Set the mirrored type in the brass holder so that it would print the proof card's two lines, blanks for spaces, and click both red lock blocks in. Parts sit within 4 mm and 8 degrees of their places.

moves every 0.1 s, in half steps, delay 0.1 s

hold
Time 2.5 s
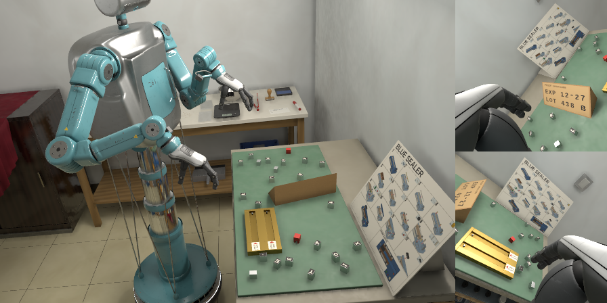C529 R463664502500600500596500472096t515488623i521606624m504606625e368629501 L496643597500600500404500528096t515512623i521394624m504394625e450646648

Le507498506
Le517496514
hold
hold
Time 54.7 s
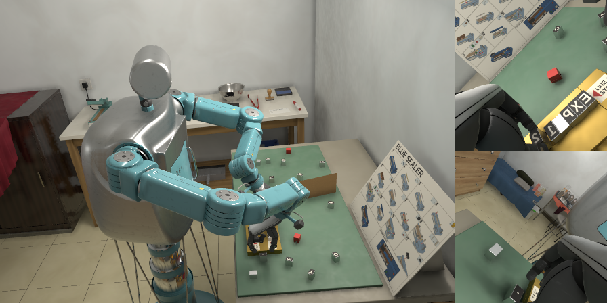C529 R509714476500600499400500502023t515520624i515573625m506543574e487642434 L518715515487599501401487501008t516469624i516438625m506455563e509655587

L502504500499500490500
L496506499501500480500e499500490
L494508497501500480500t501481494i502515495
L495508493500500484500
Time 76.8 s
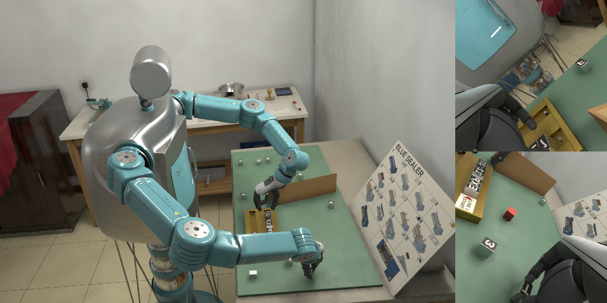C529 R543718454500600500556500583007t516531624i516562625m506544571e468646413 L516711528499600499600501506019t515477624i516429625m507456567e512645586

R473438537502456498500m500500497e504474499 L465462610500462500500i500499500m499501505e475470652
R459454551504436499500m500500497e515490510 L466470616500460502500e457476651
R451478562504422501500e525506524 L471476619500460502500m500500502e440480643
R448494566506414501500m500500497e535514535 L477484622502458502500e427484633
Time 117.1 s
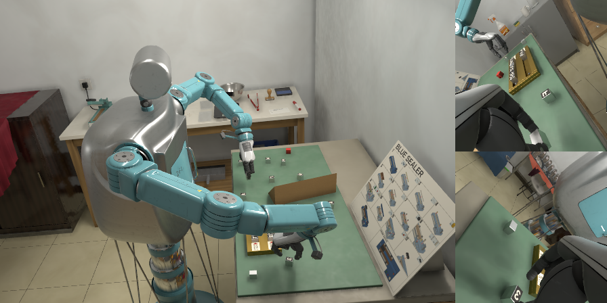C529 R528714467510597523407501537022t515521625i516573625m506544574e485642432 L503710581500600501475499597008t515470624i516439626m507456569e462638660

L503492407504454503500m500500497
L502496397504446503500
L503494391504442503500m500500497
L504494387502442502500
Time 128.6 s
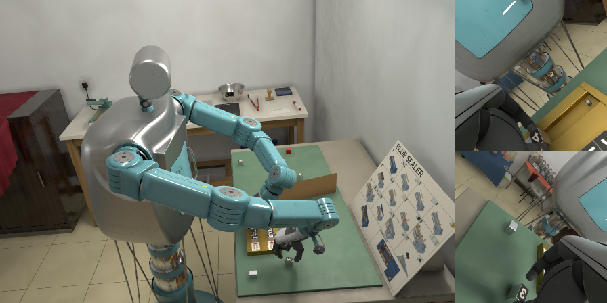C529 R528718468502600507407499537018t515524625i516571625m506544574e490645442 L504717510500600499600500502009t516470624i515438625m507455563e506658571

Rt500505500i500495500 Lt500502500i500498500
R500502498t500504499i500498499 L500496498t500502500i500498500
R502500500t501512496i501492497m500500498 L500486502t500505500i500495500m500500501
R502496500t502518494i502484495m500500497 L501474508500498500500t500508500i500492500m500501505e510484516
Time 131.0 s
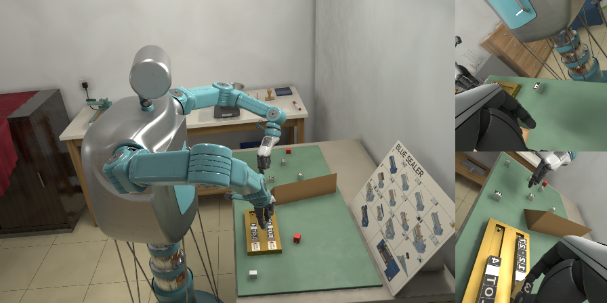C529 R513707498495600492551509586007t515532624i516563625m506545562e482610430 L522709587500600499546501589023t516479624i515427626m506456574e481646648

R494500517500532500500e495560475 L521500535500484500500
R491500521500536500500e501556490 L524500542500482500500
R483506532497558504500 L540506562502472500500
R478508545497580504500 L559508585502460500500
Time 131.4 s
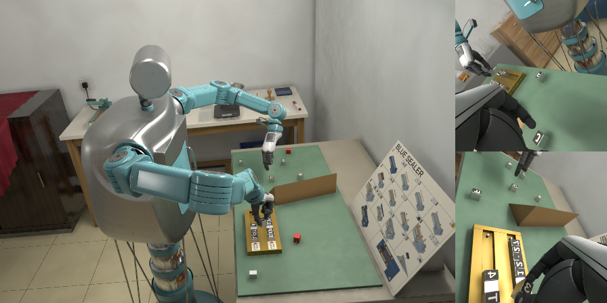C529 R511707502493600493571510570007t515532624i516563625m506545562e482623425 L527709595500600499534501594023t516479624i515427626m506456574e479645650

R477508549498584502500 L564508592500458500500
R478510545500578502500e540542578 L557512583500464500500
R483514532500562502500e531530569 L544518559500472498500
R489514521500542502500 L531520539502480498500
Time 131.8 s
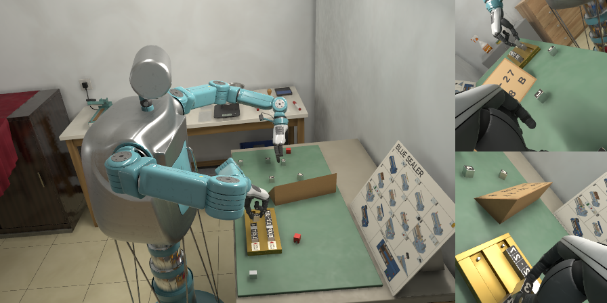C529 R506709512488599498597513520007t515532624i516563625m506545562e489634438 L539711613500600499506501600023t516479624i515427626m506456574e478645651

R492510511500522502500 L515514520502490500500
hold
hold
hold
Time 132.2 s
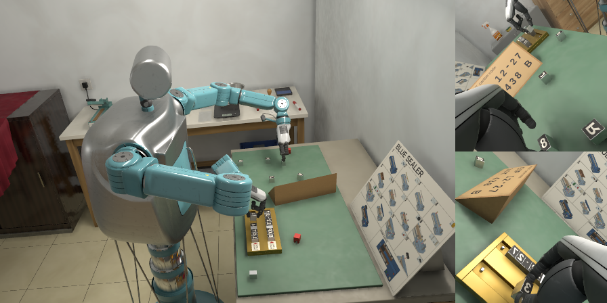C529 R504711515486599500599514500007t515532624i516563625m506545562e492638445 L544714619500600499497501600023t516479624i515427626m506456574e479647650

R498514500498502500500
R496528499496502499500
R496526499
R498516498
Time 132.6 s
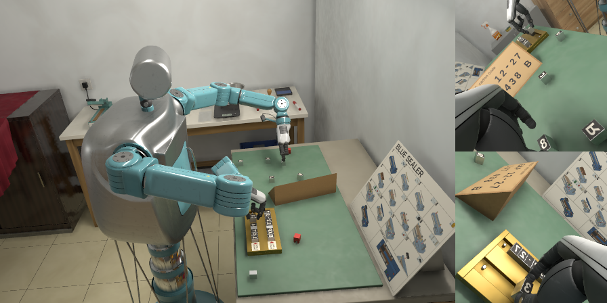C529 R504714515486599499599514499007t515532624i516563625m506545562e492640446 L543714618500600500497500600023t516479624i515427626m506456574e479647650

R504508499
R506504499500502498500
R502504500499502490500
R494506499499500482500
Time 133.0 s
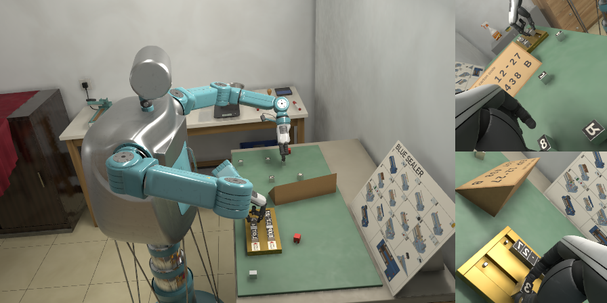C529 R504716515487599499599513499007t515532624i516563625m506545562e492641446 L543714618500600500497500600023t516479624i515427626m506456574e479647650

R492508497499500480500
R493508495500500484500
R495506491e498500498
R497502492
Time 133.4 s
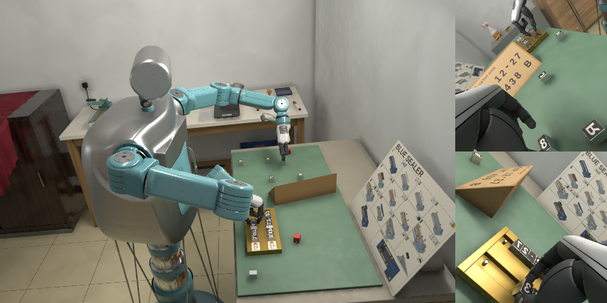C529 R504717514500600498600500498007t515532624i516563625m506545562e492644448 L544714618500600500497500600023t516479624i515427626m506456574e479647650

R499500494
hold
hold
hold
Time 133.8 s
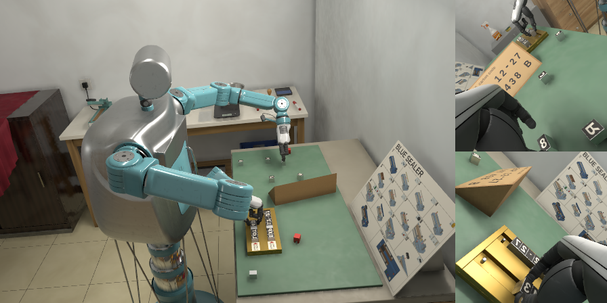C529 R504718513501600498600499499007t516532624i516563625m506545562e492643447 L544714619500600500497500600023t516479624i515427626m506456574e479647650

R498500498t500509498i501490497 L502518498t500494500i500506500
Rt499500500i500499500 L504532499500502500500t499488500i500512500
R498500498t500499500i500501500 L502528498t500497499i500503499
Rt500499500i500502500 L502514498t500490498i501509498m500500498
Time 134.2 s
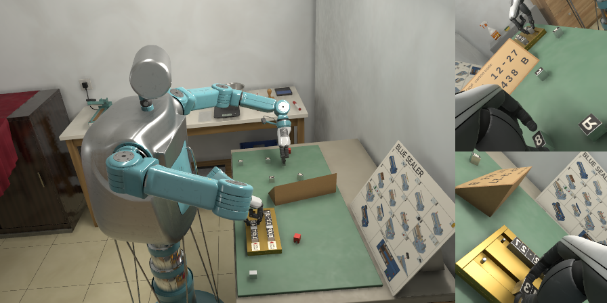C529 R503717513501600498600499499009t515531624i516564625m506545562e492643447 L544718618500600500498500600012t515473625i515434626m506456574e480648648

Rt500498500i500502500 L500506500t500497500i500504500m500500501
R500496500t500497500i500502500 Lt500498501i500502501m500500501
R500484500t500491500i500507500m500499504 L500500500t500498499i500502499m500500501
R500472498500494500500m500498507 L500498500t501490497i501509496m500500497
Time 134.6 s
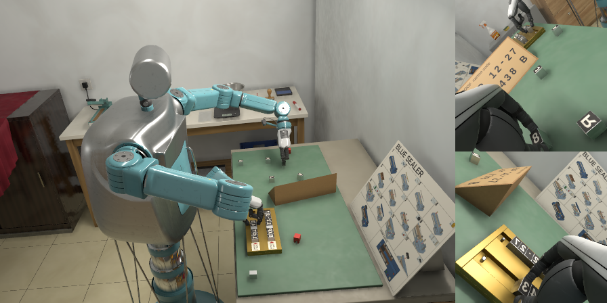C529 R503717513501600498600499498013t515529624i516567625m506545562e492643447 L544719618500600500498500600010t515471625i516436626m506456575e481649648

R501468480500466500500i500504500m500498508 L500484500t502483494i503516494
R497470461500436500500t500497500m500499507e470432409 L499466496i502515495m500500497
R495478447500418500500m500501505e449426388 L491440479502490500500t501483495i502516495m500500497
R496486445500410502500 L482422457502480500500m500500497
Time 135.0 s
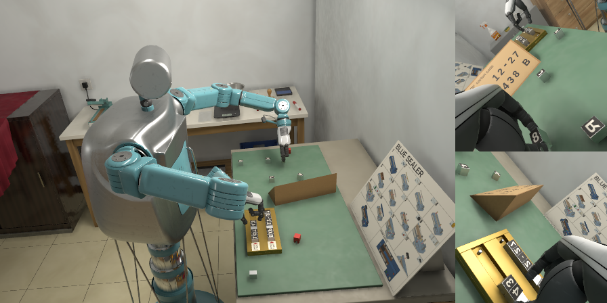C529 R503711508501600498595499530021t515521624i516573625m506543571e489635437 L544715617500600500497500600007t516469623i516438625m506456571e480648649

R494494443500408502500m500501502e428448405 L471432429502468500500i502517494m500500497
R495496447502412502500e442450437 L466454410502460500500m500500497
R499498464502438500500e473450478 L471474429502470500500
R503496480502466500500e494456501 L483486459500482500500m500500497
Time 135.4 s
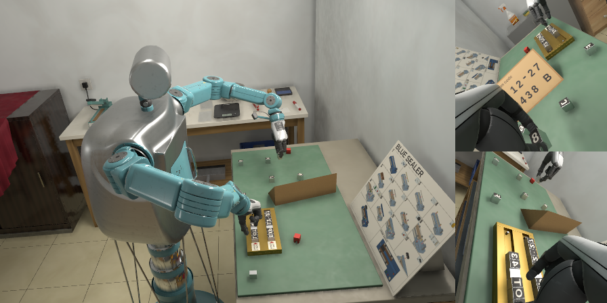C529 R502709496501600499558500581022t515521624i516573625m506544574e475622418 L538702602500600503474497596007t515469624i515438625m506456568e472641655

R502500488500480502500 L491496477498488502500
R499500490500482502500 L491496479498490502500m500500497
R499500490500482500500 L491496479500492500500
R500500488500482500500e506474517 L491494479500492500500
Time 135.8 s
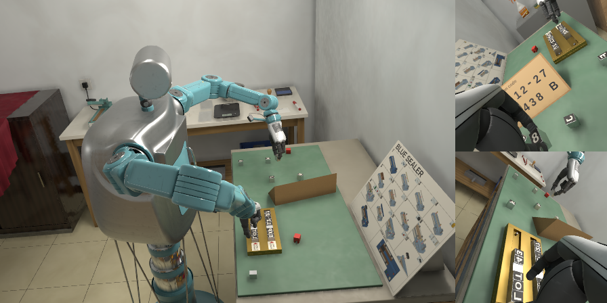C529 R502709493501600500544500590022t515521624i516573625m506544574e475614419 L535700597499600502465498594007t515469624i515438625m506456565e471640656

R500500488498484502500e499484504 L491494479500490500500m500499498
R500500488498484500500e496494497 L493496479500490500500
R502500488500482498500e495500495 L493496479500492502500
R502500488500480500500e490514484 L491494477500490502500e502502498
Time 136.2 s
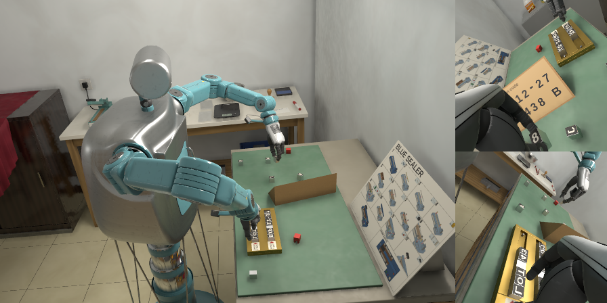C529 R502709491501600500532500595022t515521624i516573625m506544574e475610421 L534699592499600503459497591008t515469624i515438625m506455563e470639656

R500500484500468500500e470564451 L485494462502482500500e506494497
R498500473500452500500e456598437 L477492444504476501500e513490496
R495500463500444502500e464588455 L473490434504472501500e522502487
R496502457500434502500e484558482 L469492421502464502500e533514478
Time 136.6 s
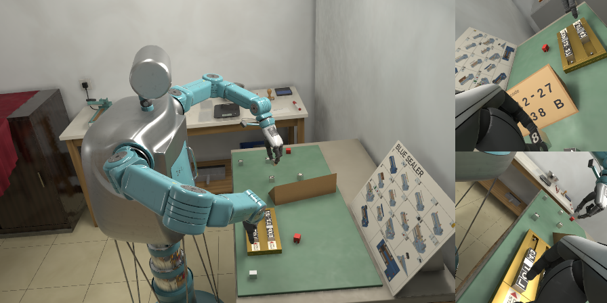C529 R502709486501600500505500600022t515521624i516573625m506544574e470622412 L530698583498600505446495584008t515469624i515438625m506455562e472638656

R497502451500420500500e506536503 L463496406501456504500e554522463
R497502447500410500500e518522515 L460500394501452504500
R496504445498406500500e531512526 L459504389502450502500
R496506445498406500500e534506531 L459510391502450502500
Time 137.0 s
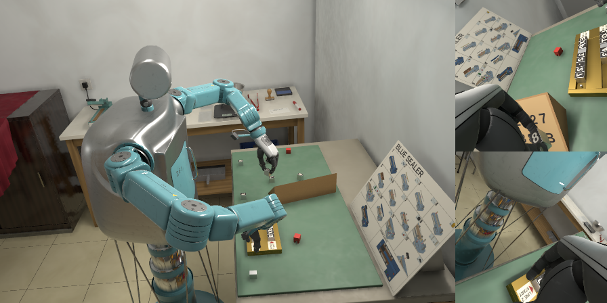C529 R501709476500600501448499586022t515521624i516573625m506544574e469631412 L522697562494600505423492563008t515469624i515438625m506455562e483643648

R498508445498406500500e534502533 L459514391501450504500
R497512447496412499500e532500533 L459520391501450504500
R497516449496420499500e526500528 L458526393501450504500
R498518459496434499500e519502521 L459530399501454504500
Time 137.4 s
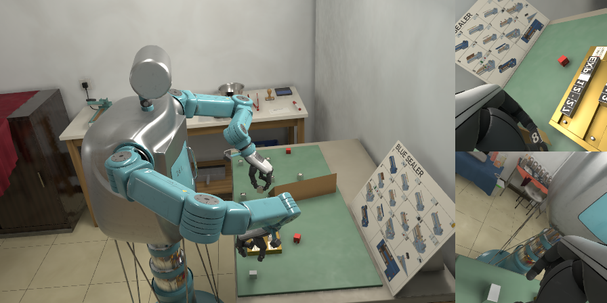C529 R500711464500600501407499536022t515521624i516573625m506544574e476633418 L512701539490599503406489531008t515469624i515438625m506455562e501654622

R500520472498450500500e514504516 L464532410499458504500
R500514482498470500500 L471534429500468502500e506522400
R499506492498488500500 L478534453500478500500e501508432
L487524474500488500500
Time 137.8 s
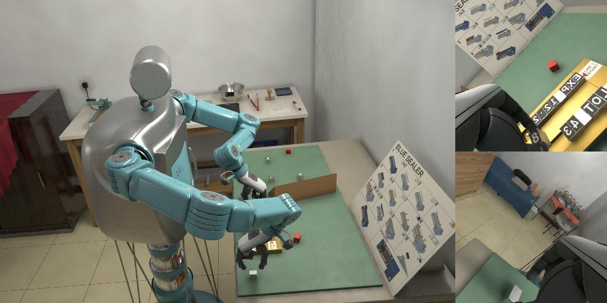C529 R500714459499600500400499505022t515521624i516573625m506544574e479633421 L505708521487599501401487504008t515469624i515438625m506455562e505663594

hold
L500502498
hold
hold
L500508500
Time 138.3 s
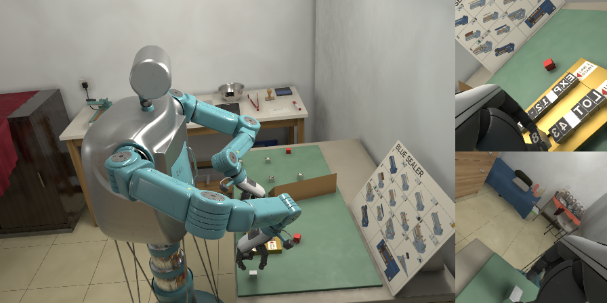C529 R500714459500600500400500505022t515521624i516573625m506544574e479633421 L504710519487599500401487500008t515469624i515438625m506455562e505664589

L502522502502498498500
L502526502504498499500
L500520500
L502510498
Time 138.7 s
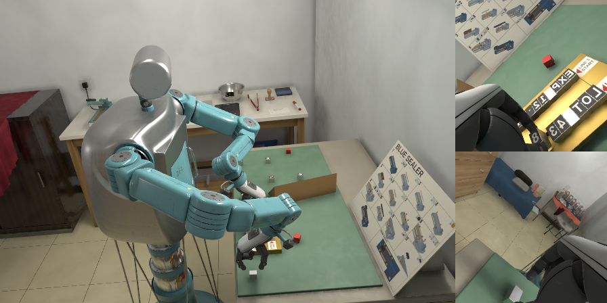C529 R500714459500600500400500505022t515521624i516573625m506544574e479633421 L505714519487599502401487499008t515469624i515438625m506455562e504666589

L506504501
L504504501499500494500
L498506500500500484500
L494508497501500480500
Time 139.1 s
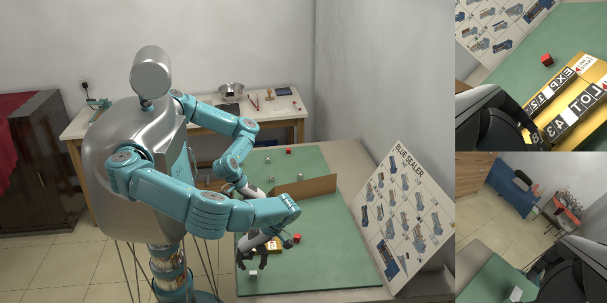C529 R500714459500600500400500505022t515521624i516573625m506544574e479633421 L505716519489599501401489499008t515470624i515438624m506455562e504666589

L495508495500500482500
L497506494500500488500
L497502492
L499502494
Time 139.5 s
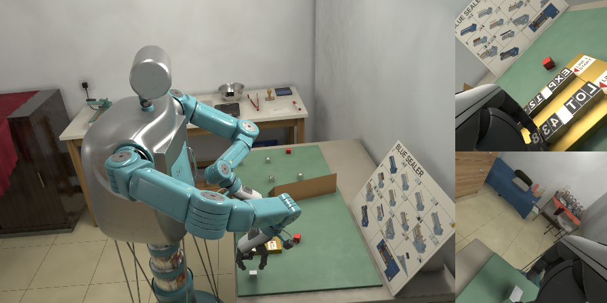C529 R500714459500600500400500505022t515521624i516573625m506544574e479633421 L504717518501600502400501499008t515470624i515438625m506455562e503668586

L501500496
hold
hold
R500520498t500503500i500497500 Lt501487496i502511496
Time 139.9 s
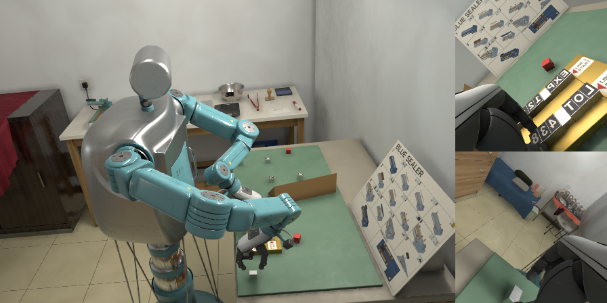C529 R500714459500600500400500505022t515521624i516573625m506544574e479633421 L504717518501600502400501499008t515470624i515438625m506455562e503668585

R500538498500498498500t500509500i500491500 L500498498t500496499i500503499
R500534498t500511500i500488500 Lt500501500i500499500
R500518500t500503499i500497499 Lt500502500i500499500
R502506500500500500500t501509498i501491497m500500498 Lt500502500i500499500
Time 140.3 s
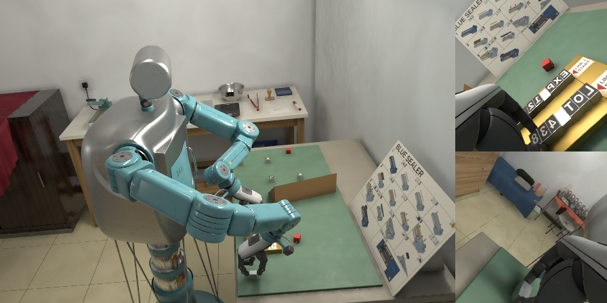C529 R500720458500600500400500505010t515529624i516564626m506544574e479636422 L504717517501600502400501499010t514471624i515437625m506455562e503668585

Rt501515496i502485495m500500497 L500496500t501502500i500498500
R500498500t501519494i502482494 L500484500t501506500i500493500m500500502e506488497
R500496500m500500497 L501470504t501507500i500492500m500501505e510480499
R500484500i503483494m500500497 L515446520500504500500m500502508
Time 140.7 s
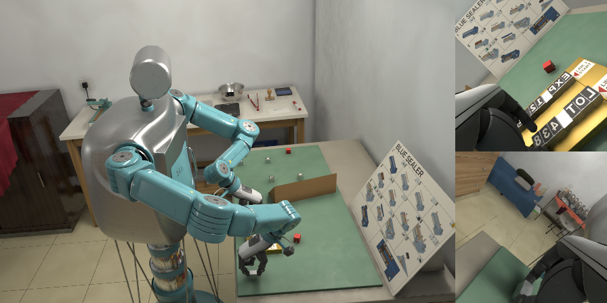C529 R500720458500600500400500505007t515531624i515562625m507544571e479637422 L504715517502600502400502499016t515475624i515432625m506455563e503667585

R499468504t502517495m500500497 L533430541500512502500m500502508e529440554
R501440518500500502500m500500497 L548428561500516502500m500500506e531418585
R503418539 L558434575500520500500m500499504e515422609
R505422569501498504500m500500497e524462532 L563444583500522500500e493436624
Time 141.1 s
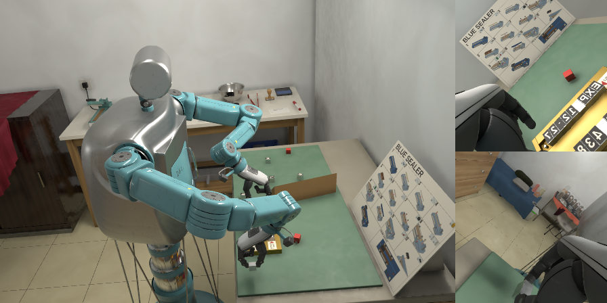C529 R500711461500600500400500505007t515531624i516562625m507544568e479633421 L512701527501600501400501508022t515479624i515428625m506457572e509655596

R505442594501498506500e539476554 L565454586500522502500e474452632
R507460608499498508500m500500497e547490571 L569468588500524502500m500500501e456468625
R509474612501498508500e547500583 L570480591500524500500e445472618
R508488616501498508500e544506593 L572494593500524500500
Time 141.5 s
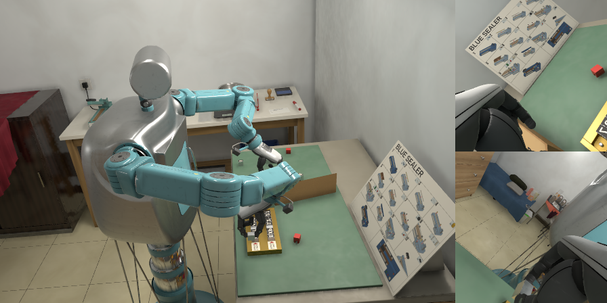C529 R501699481495600500400495503007t515531624i516562625m507544565e486628432 L526692546500600501403500526023t515479624i515428625m506456574e504644623

R508500616501498506500m500501498 L572506593498524500500
R508518614501496506500 L570522591498524500500
R507530610501498506500 L569534588500524500500
R506540600501498506500 L567548586500524500500
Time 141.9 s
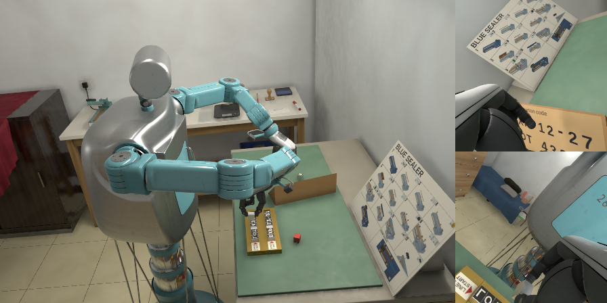C529 R503700506490599500401490501008t515531624i516562625m507545562e495632453 L542694566500600500410500543023t515479624i515428625m506456574e491640642

R507544584501498504500 L562556579500522500500
R504544559e495552566 L553560568500518500500
R503536535500500500500e490548541 L543562556500516500500
R502522514500500500500 L529556538500512498500
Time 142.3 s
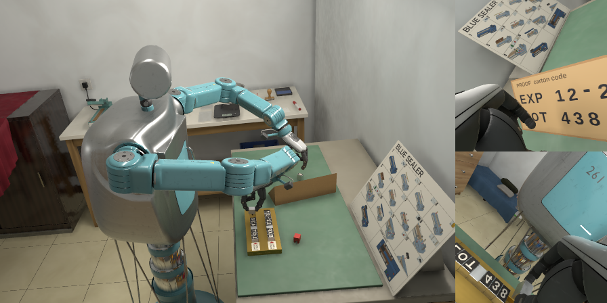C529 R504709522486599500401486500008t515531624i516562625m507545562e495643472 L554706582499600500417500555023t515479624i515428625m506456574e485642646

L519544523500506498500
R500500500 L509524511
hold
hold
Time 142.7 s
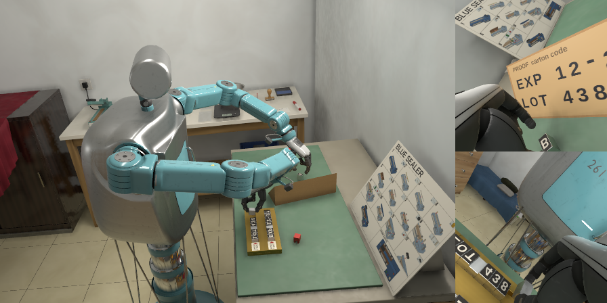C529 R504711523486599500401486500008t515531624i516562625m507545562e494646475 L558714586500600499419500559023t515479624i515428625m506456574e486644645

hold
R502514498500502500500
R503526496e494530499
R501526496500502500500e492532499
R502516498e494522501
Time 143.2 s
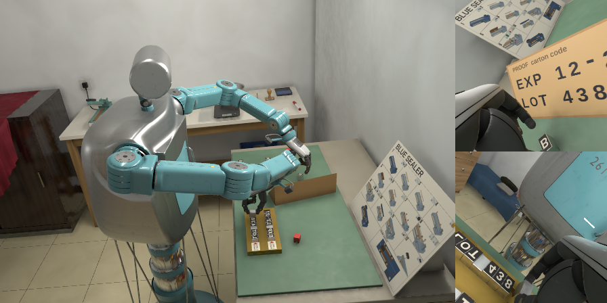C529 R504714523486599500401486500008t515531624i516562625m507545562e494649475 L558714586500600500419500559023t515479624i515428625m506456574e486644645

R504508501e495512505
R506504501500500498500e497508504
R502504500499500490500e500502486
R496506497500500482500
